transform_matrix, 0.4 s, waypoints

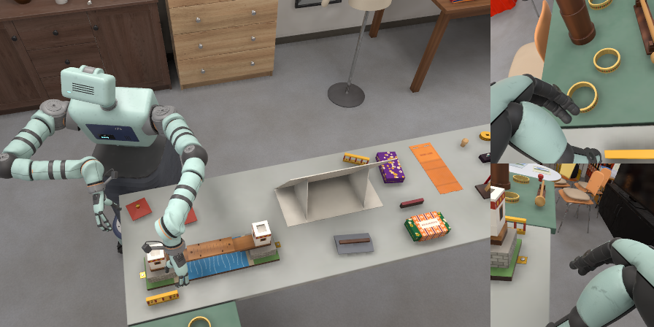R 496 83 139, 11 49 -86, 99 -14 4, 79, tips 13 -7 104, 18 84 106, 3 86 105. L 727 358 196, 4 -37 -93, -62 -74 27, 42, tips 13 -12 104, 18 -66 105, 3 -66 105. Base. Camera 1253 630 1445, -63 -5 -78, -8 100 0
right matrix: 0.099 0.989 0.109 0.496 0.858 -0.141 0.494 0.083 0.504 0.045 -0.862 0.139; gripper: 0.079; thumb: 0.013 -0.007 0.104; index: 0.018 0.084 0.106; middle: 0.003 0.086 0.105
left matrix: 0.783 -0.621 0.039 0.727 -0.565 -0.736 -0.373 0.358 0.260 0.270 -0.927 0.196; gripper: 0.042; thumb: 0.013 -0.012 0.104; index: 0.018 -0.066 0.105; middle: 0.003 -0.066 0.105
base: 0.000 0.000 0.000

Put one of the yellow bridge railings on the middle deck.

right matrix: 0.103 0.989 0.105 0.495 0.860 -0.142 0.491 0.089 0.500 0.039 -0.865 0.138; gripper: 0.080; thumb: 0.013 -0.008 0.104; index: 0.018 0.086 0.105; middle: 0.003 0.088 0.105
left matrix: 0.783 -0.621 0.041 0.727 -0.564 -0.736 -0.375 0.364 0.263 0.271 -0.926 0.194; index: 0.018 -0.067 0.105
base: 0.001 -0.009 -0.020
